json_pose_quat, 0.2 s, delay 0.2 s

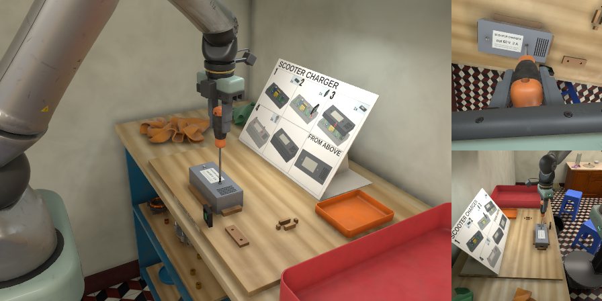R 505 124 1027, 0 0 -100, 27 -96 0, 32. Camera 119 -633 1391, 42 79 -45, 88 -47 1
{"arm": {"position": [0.505, 0.124, 1.027], "rotation": [0.002, 0.991, 0.137, 0.000], "gripper": 0.032}}

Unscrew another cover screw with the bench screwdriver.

{"arm": {"position": [0.505, 0.124, 1.033], "rotation": [0.001, 0.981, -0.195, 0.000], "gripper": 0.022}}
